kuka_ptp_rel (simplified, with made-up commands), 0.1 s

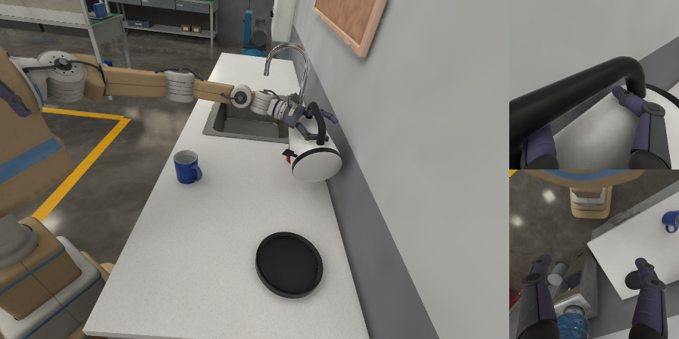R joints 163 -19 -132 60 15 95 156, 279 56 1333, 0 0 -100, 0 100 0, 126, tips 0 -74 146, 0 74 147. L joints 51 70 -44 45 -8 22 143, 584 733 1156, 99 11 -8, 8 -94 -32, 63, tips 0 36 145, 0 -43 146. Torso joints 556. Camera 730 37 1527, -37 67 -64, 83 56 10

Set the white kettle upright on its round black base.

L: GRIP(117.8)
